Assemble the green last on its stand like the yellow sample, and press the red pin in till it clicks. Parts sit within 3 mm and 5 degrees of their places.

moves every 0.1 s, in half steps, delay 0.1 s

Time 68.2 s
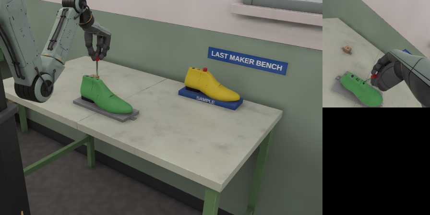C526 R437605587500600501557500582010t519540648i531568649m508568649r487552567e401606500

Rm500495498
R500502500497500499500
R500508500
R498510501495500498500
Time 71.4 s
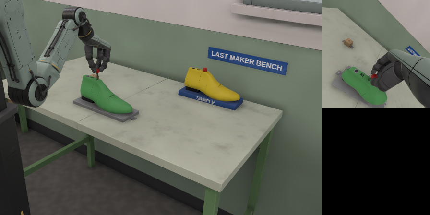C526 R437618587502600496557502582008t519540648i532568649m508567649r487552567e398607494

R500524500
R500524500
R499520498
R499520498
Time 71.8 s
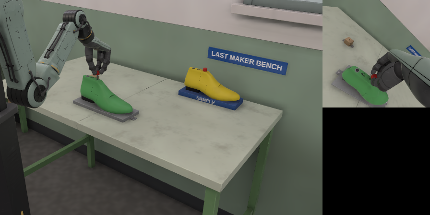C526 R437621587502600496557502582009t519540648i532567649m508567649r487552567e397608493

R499520498
R499520498
R498522501
R498522501
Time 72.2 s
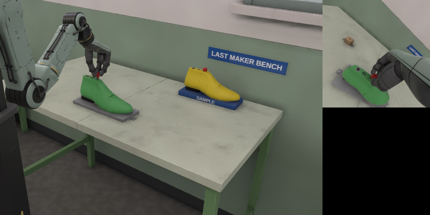C526 R436624587502600496557502582008t519540648i532567649m508567649r487552567e397608491

R499520498
R499520498
R499520498
R500518500
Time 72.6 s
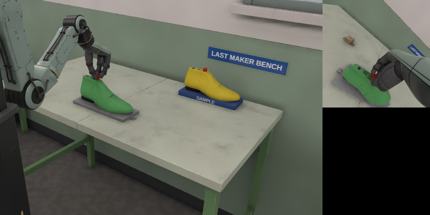C526 R436626587502600496557502582009t519540648i532567649m508567649r487552567e396608490

R500516500
R499516498
R499516498
R499518498t504519494i496487495
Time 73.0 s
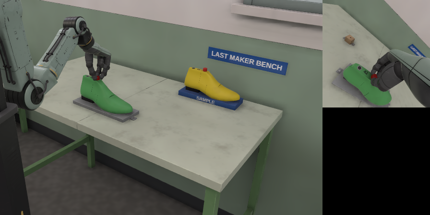C526 R437627587502600497557502582008t519540648i532567649m508567649r487552567e396608490

R499522498
R499524498
R501502502498500501500t503521493i498491497m500492496
hold
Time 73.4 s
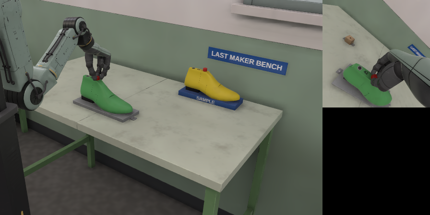C526 R436626587502600497557502582009t519540648i531568650m508567649r487552567e396608490

R501504502
R499502498
hold
hold
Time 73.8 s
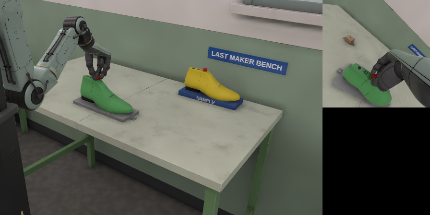C526 R437626587502600497557502582009t519540648i532568650m508568649r487552567e396608490

R499502498t502514496i498492497m499494497
R499500498t500504499i499498499m500498499
Rt500499500i500501500m500501500
hold
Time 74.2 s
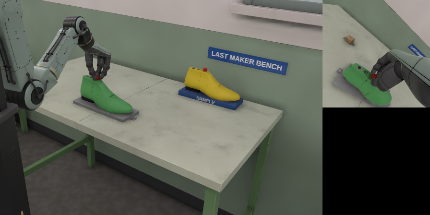C526 R436626587502600496557502582011t519539648i532569650m508569649r487552567e396608490

Rt500499500i500501500m500501500
Rt500499500m500501500
Rt500497500i500503500m500504500
Rt500494500i500508500m500509500r500498504
Ri500509499m500510500r500498506
R500496500t500499501i499503500m500503501r500499506
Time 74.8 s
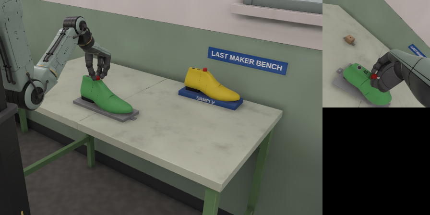C526 R436626587502600496557502582022t519534648i532575650m508575649r487551569e396608490

R500476500t500498500i499503500m500502500r500499507
R499452498t500495500i499505500m500504500r500499506
R494434487t500491500i500509500m500509500r500498505
R489430472t500489500i500510500m500511500r500499503
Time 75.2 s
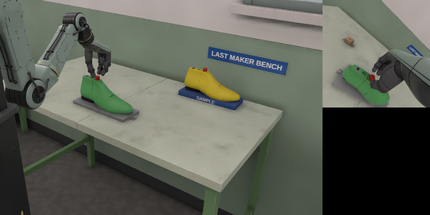C526 R436619586502600497557502582032t519530648i531581650m508581650r487549577e397608493

R487442468i500508500m500508500
R490458474t500496500
R493478486
R497494495
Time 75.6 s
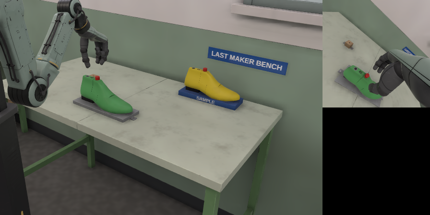C526 R434608580502600497557501582050t519521648i531591650m508590650r487548579e398607494

hold
R500500500498500501500
R500500500
hold
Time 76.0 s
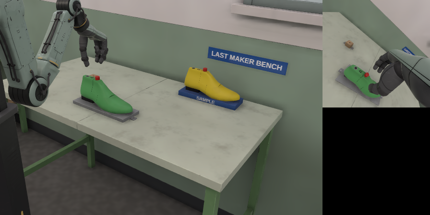C526 R434607580501600496557502582051t519521648i531591650m508590650r487548580e398607495

hold
hold
hold
hold
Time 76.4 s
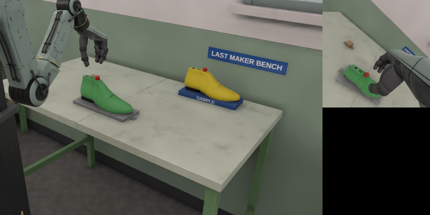C526 R434608580501600496557503582051t519521648i531591650m508590650r487548580e398607495

hold
hold
hold
hold
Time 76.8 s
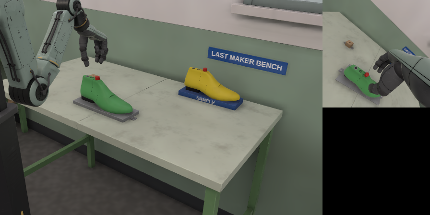C526 R434608580501600496557503582051t519521648i531591650m508590650r487548580e398607495

done
